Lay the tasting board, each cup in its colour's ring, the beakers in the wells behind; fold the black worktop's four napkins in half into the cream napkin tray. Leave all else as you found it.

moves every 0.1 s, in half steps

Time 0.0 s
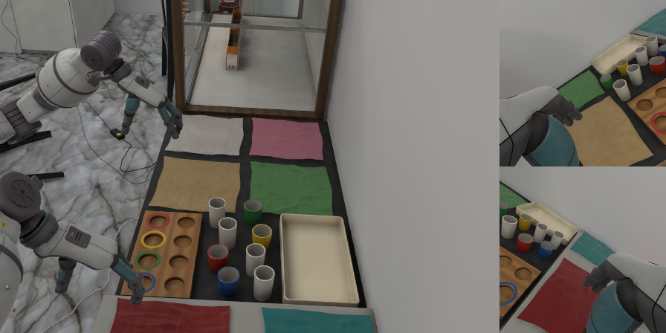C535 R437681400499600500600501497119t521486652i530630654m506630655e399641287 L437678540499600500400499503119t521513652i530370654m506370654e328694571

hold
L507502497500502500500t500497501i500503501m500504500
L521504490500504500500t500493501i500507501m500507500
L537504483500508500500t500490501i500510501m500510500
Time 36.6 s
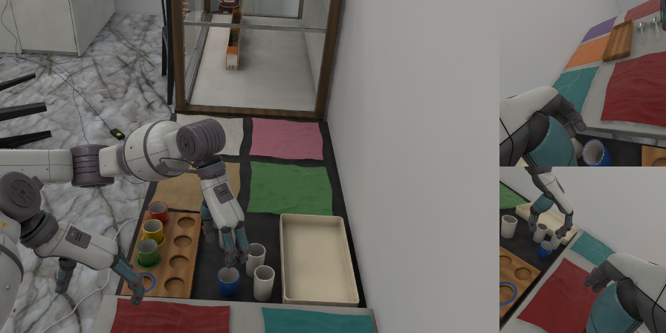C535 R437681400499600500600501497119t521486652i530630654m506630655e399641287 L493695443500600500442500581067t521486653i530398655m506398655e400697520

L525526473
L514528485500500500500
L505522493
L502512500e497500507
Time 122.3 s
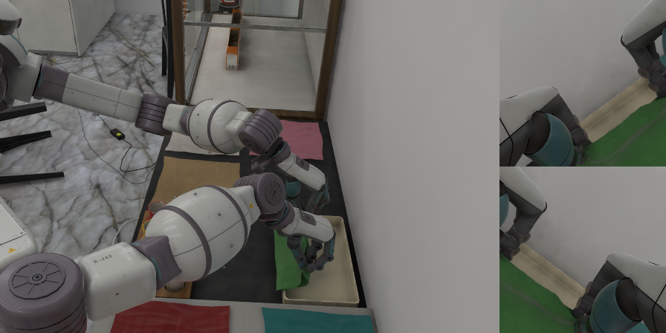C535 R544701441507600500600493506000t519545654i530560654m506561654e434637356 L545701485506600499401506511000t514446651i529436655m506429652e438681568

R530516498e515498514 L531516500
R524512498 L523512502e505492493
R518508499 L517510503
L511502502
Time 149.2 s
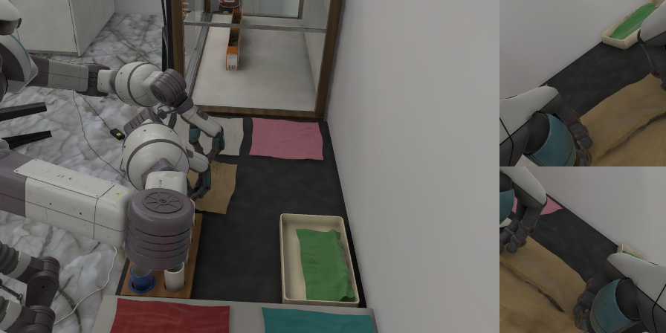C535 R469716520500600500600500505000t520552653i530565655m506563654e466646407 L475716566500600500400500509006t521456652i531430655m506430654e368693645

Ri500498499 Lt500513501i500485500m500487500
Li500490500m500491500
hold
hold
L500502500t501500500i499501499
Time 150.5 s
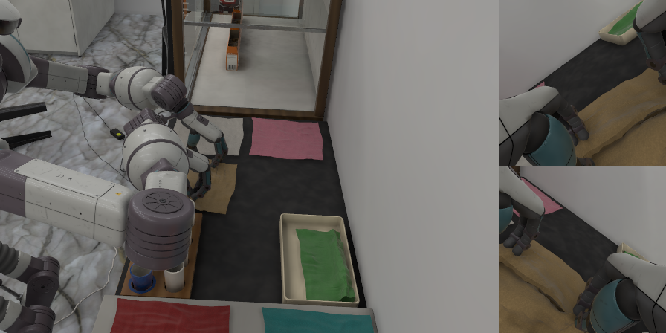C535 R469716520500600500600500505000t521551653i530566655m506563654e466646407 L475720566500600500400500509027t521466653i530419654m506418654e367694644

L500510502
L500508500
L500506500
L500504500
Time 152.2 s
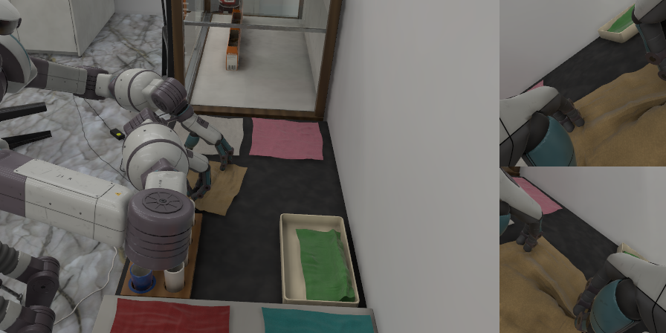C535 R469716520500600500600500505000t521551653i530565655m506563654e466646407 L475723566500600500400500509090t521495653i530386654m506384653e366695644

Lt500499500i500499500m500493500
Lt500493501i500504501m500502501
Lt501490500i500506501m500506501
Lt501487500i500509501m500508501
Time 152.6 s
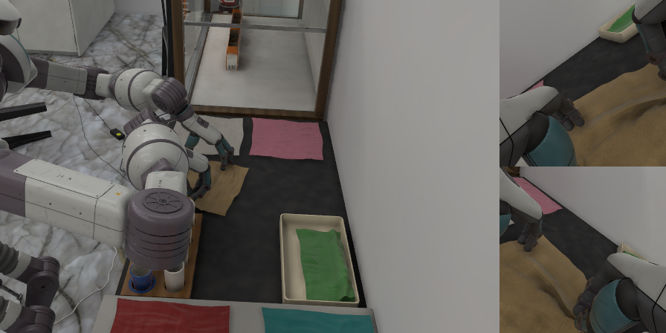C535 R469716520500600500600500505000t521551653i530565655m506563654e466646407 L475723566500600500400500509084t521491653i530389655m506384654e366695644

Lt501487499i500507500m500506500
Lt500492500i500506500m500506500
Lt500497500m500505500
Lm500504500
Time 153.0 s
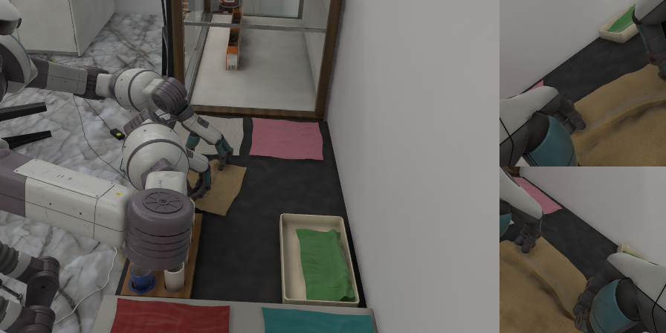C535 R469716520500600500600500505000t521551653i530565655m506563654e466646407 L475723566500600500400500509067t522481653i530396655m506390654e366695644

Lm500503500
Lt499500500
Lt499501500
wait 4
Lt500501500
hold
hold
Rm500501500 Lt500502500i500499500
Rt501494501i500506501m500508501 Lt499509501i500494500m500496500
R500500498t501483501i500514501m500518501 Lt500517501i500486500m500489500
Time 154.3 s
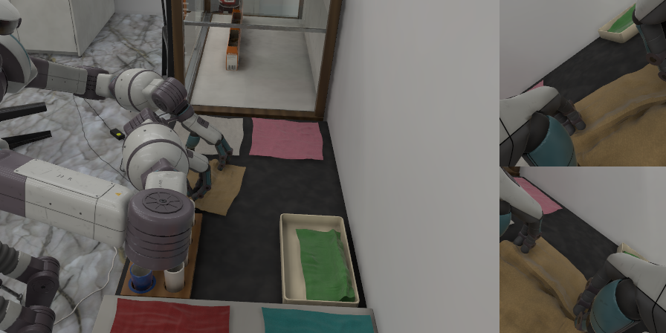C535 R469716520500600500600500505000t521550653i530566655m506566655e466646407 L475723566500600500400500509068t522482653i530395655m506393654e366695644

Rt501478500i500525501m500519500 Lt500522500i500484500m500486500
Rt500482500i500518500m500513499 Lt500519499i500489499m500489500
R500502502i500510499m500510500 Lt500516498
R500504502 Lt500506499m500495500
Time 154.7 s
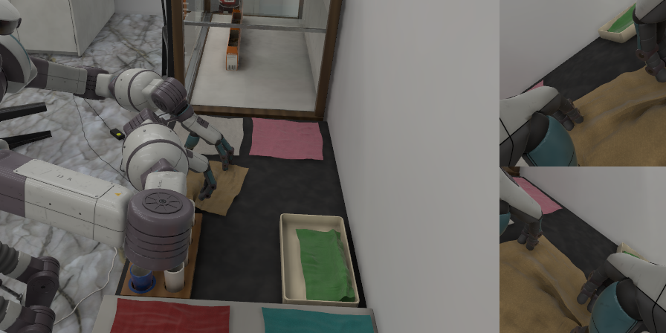C535 R469716520500600500600500505039t521528653i530589655m506585654e466646407 L475723566500600500400500509106t521506653i530379654m506381654e366695644

R500506500t500499500m500504500 Lt500501500m500495500
R500506500 Lt500497500
R500508500
R500510500 Lt500499500m500497500
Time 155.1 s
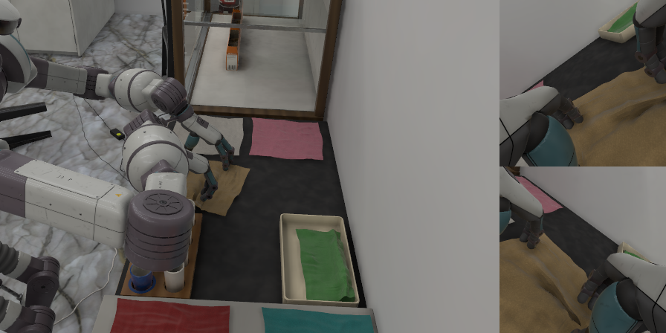C535 R469717520500600500600500505043t521527653i530590655m506589654e466647407 L475723566500600500400500509107t522506653i530379654m506378654e366695644

R500512500
R502514500 Lm500498500
R502514500
R500514500 Lm500499500
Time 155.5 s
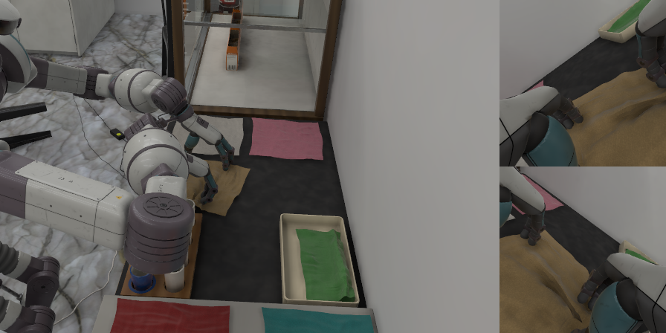C535 R469720520500600500600500505043t521527653i530590655m506589654e466649407 L475723566500600500400500509108t522506653i530379654m506377654e366695644

R500512500
R500510500
R500508500
R500508500
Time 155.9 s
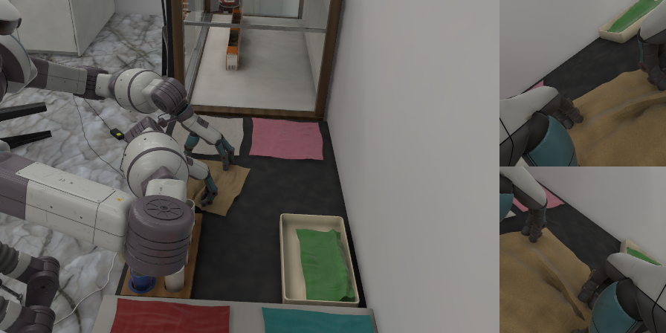C535 R469722520500600500600500505043t521527653i530590655m506589654e466650407 L475723566500600500400500509108t522506653i530379654m506377654e366695644

R500506500 Lm499500500
R500504500
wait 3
Rt500498500i500501500m500501500 Lm500501500
Rt500494500i500505500m500505500
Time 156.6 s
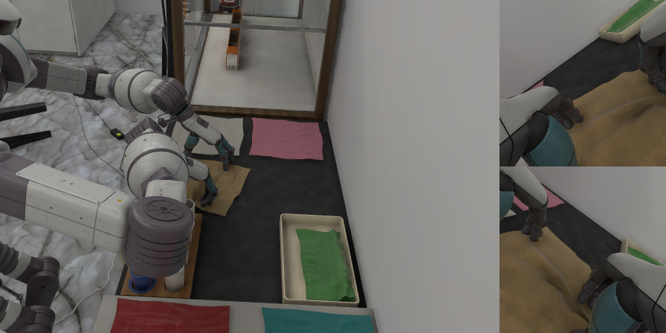C535 R469723520500600500600500505043t521526653i530590655m506590654e466651407 L475723566500600500400500510107t522506653i530379654m505378654e366695644

Rt500490500i499510500m500508500
Rt500485500i499514500m500510500
Rt501481499i500517499m500511500 Lm501501501
Rt501480499i500518499m500511500
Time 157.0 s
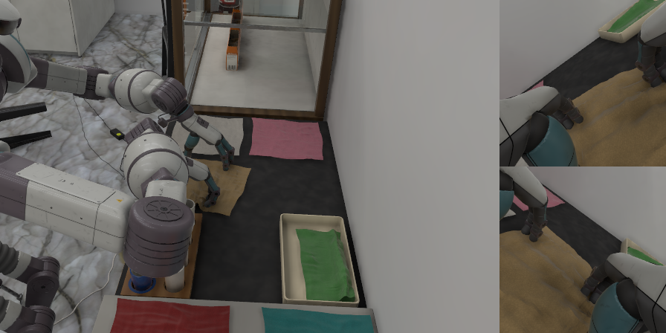C535 R469723520500600500600500505074t522510653i530607654m506602654e466651407 L475723566500600500400500509107t522506653i530379654m506378655e366695644

Rt501480498i500514499m500512500
Rt500490500i500507500m500516500
Ri500504501m500518500
Rt499498501i500505501m500520499
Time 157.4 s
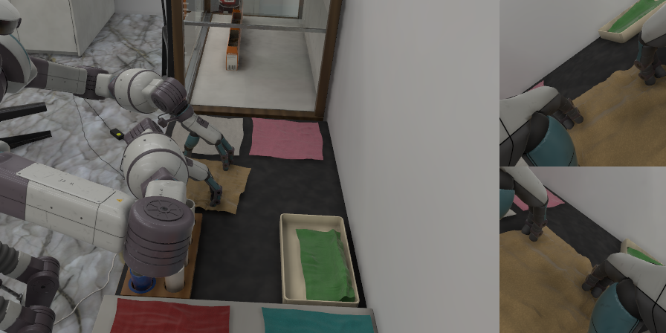C535 R469723520500600500600500505102t522496652i530618654m506617654e466651407 L475723566500600500400500509107t522506653i530379654m506378655e366695644

Rt500495501i500507500m500519498 Lm500502500
Ri500504500m500515498
Rt500496500i500504500m500508499
Rt500497499i500502500m500494501
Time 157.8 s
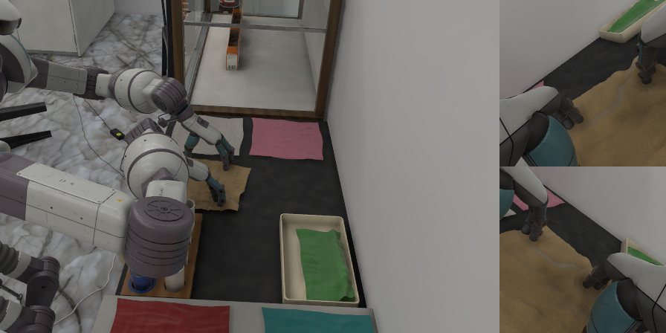C535 R469723520500600500600500505119t521491653i530627654m506637653e466651407 L475723566500600500400500509107t522506653i530379654m506378655e366695644

Rt500497499m500490502
hold
Rm500495501
Rt500501500
Rm500496500 Lm500502499
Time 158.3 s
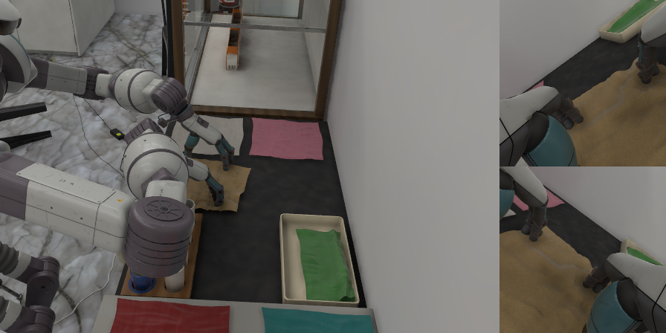C535 R469723520500600500600500505119t522489652i530626654m506629654e466651407 L475723566500600500400500509107t522506653i530379654m506378655e366695644

Rm500496500
hold
Rm500497501
Lm499501501
Rm500497501 Lm499500501
hold
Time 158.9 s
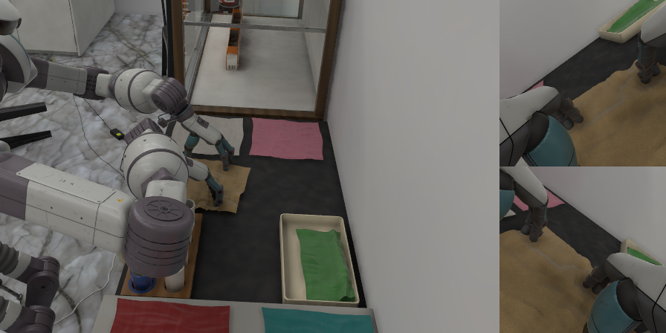C535 R469723520501600500600499505116t521490653i530626654m506627655e466651407 L475723566500600500400500510107t522506653i530379654m505379654e366695644

hold
hold
hold
Lm500499500
Rt501499500
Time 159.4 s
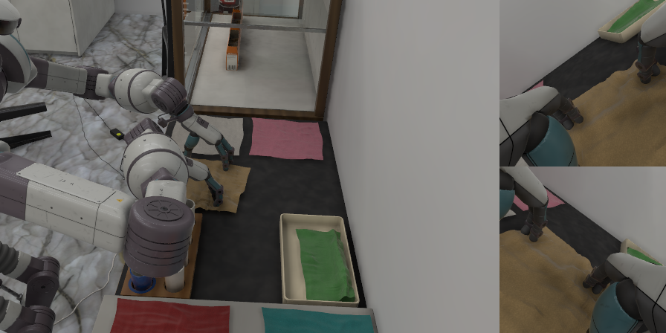C535 R469723520501600500600499505116t521490653i530626654m506627655e466651407 L475723566500600500400500510107t522506653i530379654m506379654e366695644

hold
Rt499500500
Rt499500500
hold
Lm500499500
Lm500498500
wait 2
R502500500501500504500 L500500500501500504500
R502498502501500508500e499490496 L502498500501500508500
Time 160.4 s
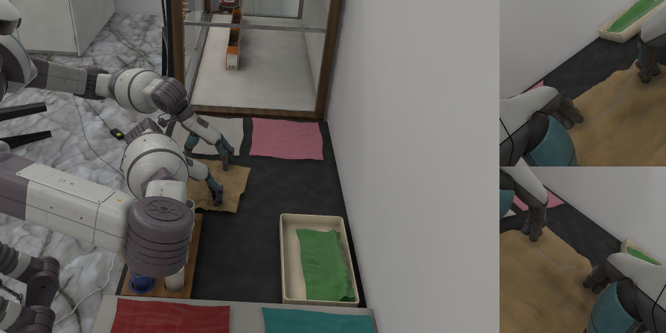C535 R469723520500600500600500505117t521489653i530626654m506627655e466651407 L475723566499600500400499509107t522506653i530379654m506378654e366695644

R504496501500500510500 L504496499500500508500
R506496499500500510500 L504496499500500508500
R510498498m501498500 L506498501
R514500497 L508500500
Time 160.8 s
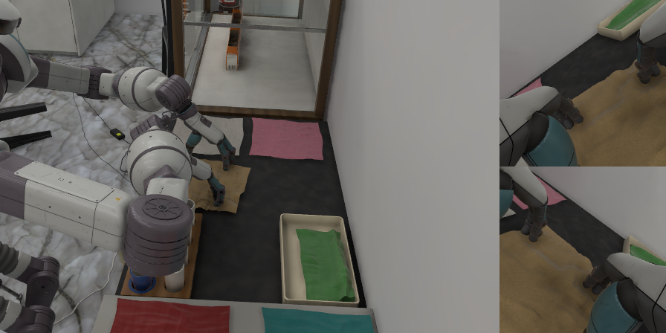C535 R470722520494600500600506505116t521489653i530626654m506625655e465649406 L475722566494600500401494509107t522506653i530379654m506378654e369694643

R517502495 L508502500m500500501
R519502494m500502500 L509502502
R520500496 L511502502m500499500
R520500496m499503500 L511502502
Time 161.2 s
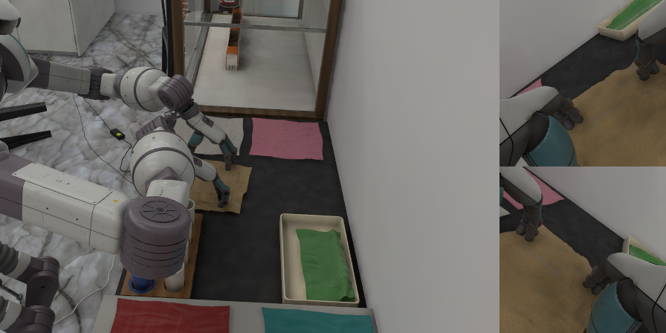C535 R473722519494600500600506505116t521489653i530626654m507624655e465649404 L477722566494600500401494510106t522506653i530379654m506380655e370695642

R520502496m499503500 L511502502
R520502496 L511502502m500497500
R518502497 L510502500
R516502497m499503500 L508502500
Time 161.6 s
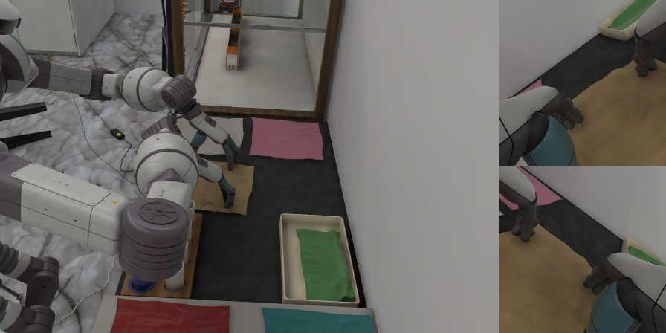C535 R477722518494600500600506505116t521489653i530627654m506625655e464649403 L479722566494600500401494509107t522506653i530379654m506379655e372695642

R512502498 L506502501
Rm500503500
R504502499 Lm499497499
Rm500504499
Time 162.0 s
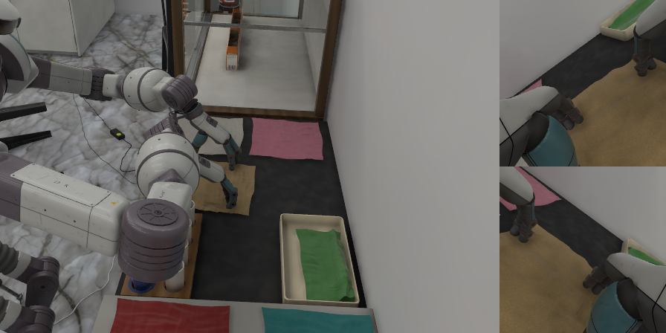C535 R479722518494600500600506505116t521489653i530627654m506626655e464649403 L480722566495600500401495509107t522506653i530379654m506379655e372695642

hold
L502500500m500498500
hold
Rm500501500 Lm500500501
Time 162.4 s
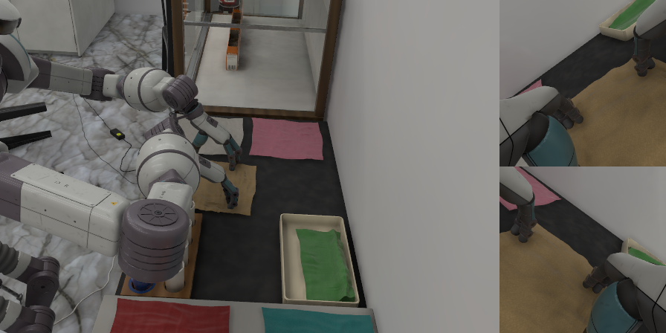C535 R479722518494600500600506505118t521489653i530627654m506628654e464649402 L480722566494600500401494509108t522506653i530379654m506376654e372695641

R500500500
R500496500m500500501e502488500 L500496500m500502500
R500490500500500498500e502488502 L500490500500500498500m500502500
R500488500499500494500m500499500 L500488500499500496500
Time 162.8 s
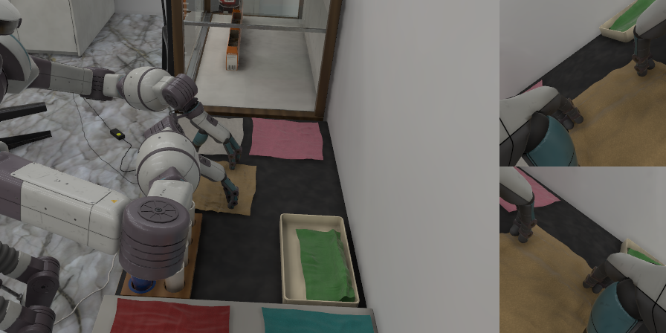C535 R479720518495600500600505505118t521489653i530627654m506629655e464647403 L480721566495600500401495509107t522506653i530379654m506378654e372695642

R498490498m500498500 L500488500499500494500
R498494500500500498500
hold
R500500500
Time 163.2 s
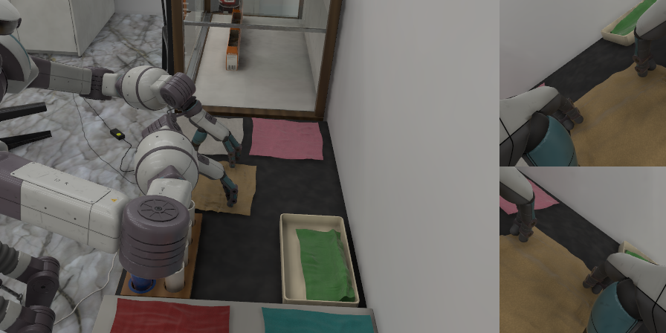C535 R479719518497600500600503504117t521489653i530627654m506627655e465647403 L480719566498600500400498509107t522506653i530379654m506379654e372695642

hold
Rt500503501i500498500m500499500 Lt500496500i500503500m500502500
R500498500t500507501i500494500m500495500 L502498500t500493500i500507500m500505500
R502496500502500498500t500510500i500492500m500492500 L504496499t500490500i500509500m500508500
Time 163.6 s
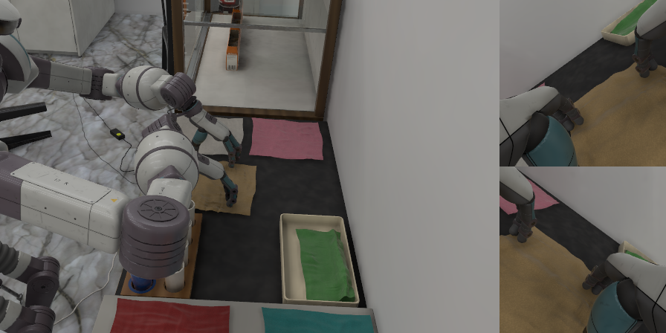C535 R479719518497600500600503505107t521495654i530621655m506624655e465647403 L480719566497600500400497509097t522500653i530384654m506382654e372695642

Rt500510500i500491500m500490500 L506496499502500498500t500490500i500510500m500510500
R502498500500500498500t500509499i500490500m500490500 L506496497t500490500i500510500m500511500
Rt500509500i500490500m500489500 L504498497500500498500t499489500i500511500m500511500
R502500500500500498500t500510500i500490500m500489500 L504500499t499489500i500511500m500511500
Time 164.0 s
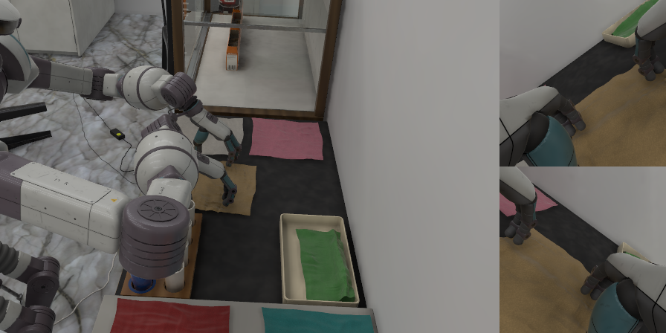C535 R479719518499600500600501505082t521507653i529609655m506610655e465646403 L482719566499600500400499509070t521487653i530398654m506396654e373695642

R502500500t500511500i500490500m500489500 L504502499500500498500t500496500i500506500m500505500
R502500500500500498500t500510500i500489500m500490500 L506500497t500497500i500504500m500505500
R502500500t500507500i500495500m500495500 L506500497500500498500t500497500m500504500
R502500500t500502500i500496500m500495500 L506500499t500501500i500500501m500501500
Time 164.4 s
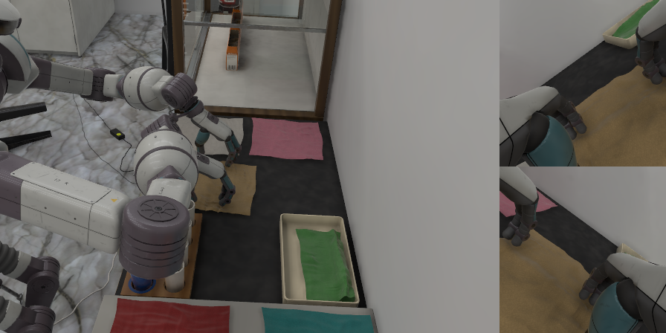C535 R480719517500600500600500505060t521518653i529598655m506599655e465646403 L483719565500600500400500509059t521482653i530403654m506403655e373695641

R502500500502500498500t500502500 L504500499500500498500t500495500i500504500m500501500
R502500500t500503500i500496500 L506500499t500499500i500501500m500501500
R502502500500500498500t500499500i500499500 L506500499500500498500t500497500i500502500
R504502499t500501500 L506502499t500500501i500499500
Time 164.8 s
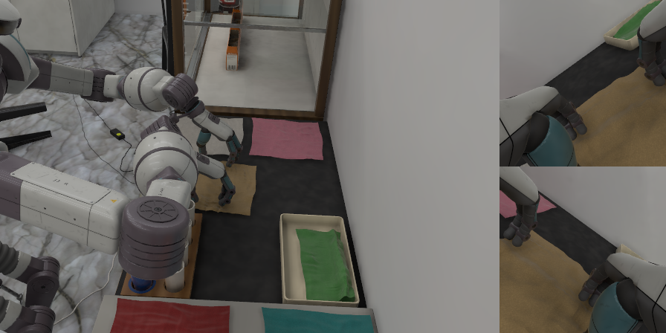C535 R481719517501600500600499505056t521519653i529595655m506596655e464647402 L484719565501600500400501509056t521480653i529405655m506403655e373695641

R502504500500500498500t500500499 L504504499500500498500t500500501i500499500
R502504500t500501500 L504504497t500501500
Lt500500499
R500502500 L500502500
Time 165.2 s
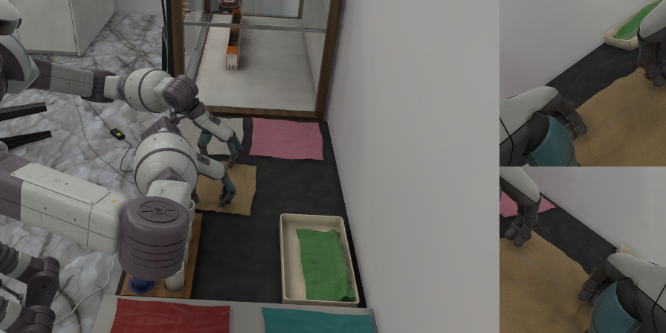C535 R481719517502600500600498505056t521520653i529596655m506596655e464647403 L485719565502600500400502509056t521481653i530404655m506403655e373696640

R500504500 L500504500
R500506500 L500506500
R500506500 L500506500
R500504500
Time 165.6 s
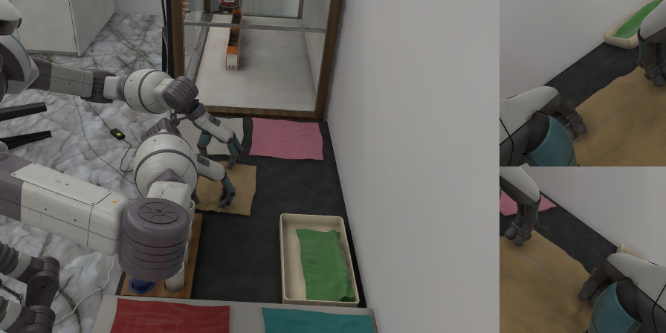C535 R481721517502600500600498505056t521520653i529596655m506596655e464648403 L485720565502600500400502509056t521481653i530404655m506404655e373696640

L500502500
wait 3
R500504500 L500504500
R500508500 L500508500
R500510500 L500510500
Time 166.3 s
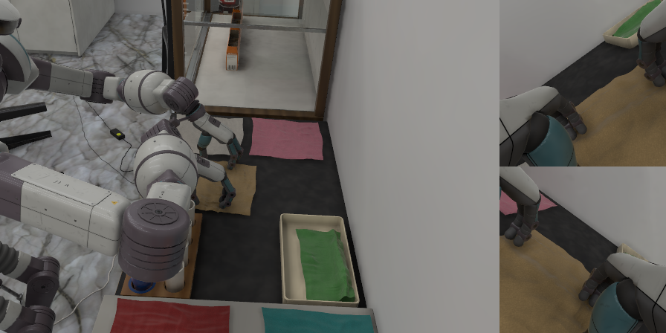C535 R481721517502600500600498505056t521520653i529596655m506596655e464649403 L485721565502600500400502509056t521481653i530404655m506404655e373697640

R500508500e500498502 L500508500
R500506500 L500506500
R500504500 L500506500
R500506500
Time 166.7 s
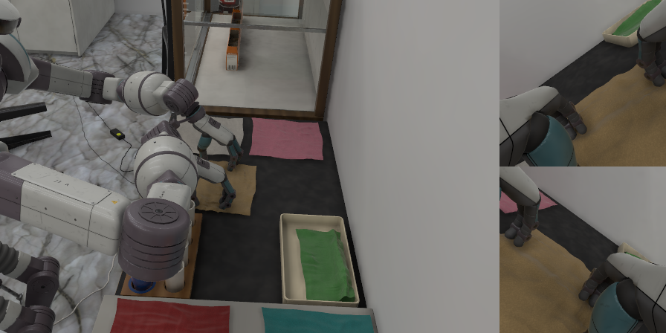C535 R481722517502600500600498505056t521520653i529596655m506596655e464648403 L485722565502600500400502509056t521480653i530404655m506404655e372697640

Rt500499500
Lt500500501
L500506502
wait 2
Rt500503500i500496500m500496500 Lt500497500i500504500m500504500
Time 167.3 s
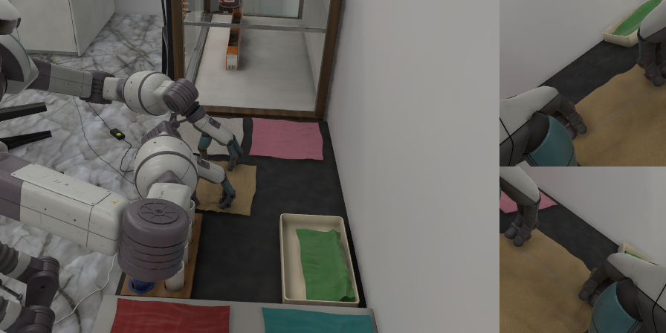C535 R481722517502600500600498505055t521520653i529596655m506596655e464648403 L484722565502600500400502509055t521480653i530404655m506404655e372697640

Rt500507500i500493500m500493500 Lt500493500i500507500m500507500
Rt500510500i500490500m500490500 Lt500490500i500510500m500510500
Rt500512500i500490500m500489500 L502506500t500488500i500510500m500510500
Rt501500500i500494500m500494500 Lt500487499i500505500m500505500
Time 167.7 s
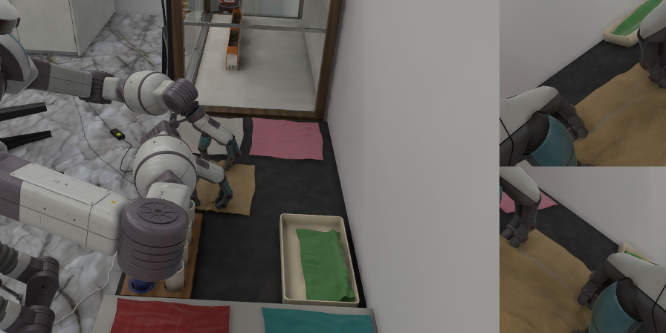C535 R480722517501600500600499505038t521525654i529584655m506584655e464648403 L484722565501600500400501509038t521474654i529416655m506415655e372697640

Ri500495500m500495500 Lt500493499i500505500m500505500
Rt501506499i500498499m500499499 Lt500493499
Rt501511499i500496499m500498499 L502506502m500503500
Rt501513498i500496499 Lt500498500m500501500
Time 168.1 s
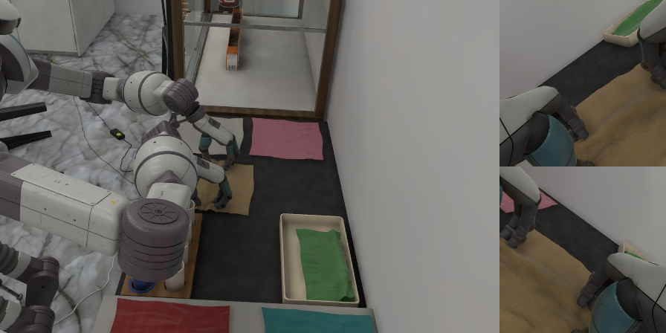C535 R480722517501600500600499505032t521528653i529580654m506581654e464648403 L484722565502600500400502509031t521470654i529419655m506418655e372697640

Lt501494499i500503499m500502499
Rt500508499i500497500m500498500 Lt501491498i500506499m500503499
Lt501490498i500506499m500503499
Ri500498500m500497500 Lt501492498
